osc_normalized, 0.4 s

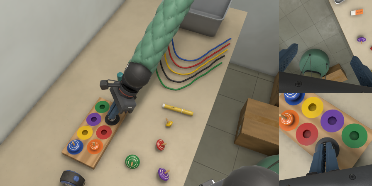R 854 -495 55, 51 0 -86, 0 -100 0, 4. L 779 -19 304, 0 0 -100, 0 -100 0, 110. Camera 941 -3 849, -22 -55 -81, -92 38 -1

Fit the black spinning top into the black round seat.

[0.001, 0.001, 0.000, -0.007, 0.007, 0.001, 0.26, 0.002, 0.001, -0.001, 0.000, 0.000, 0.000, -1.00]
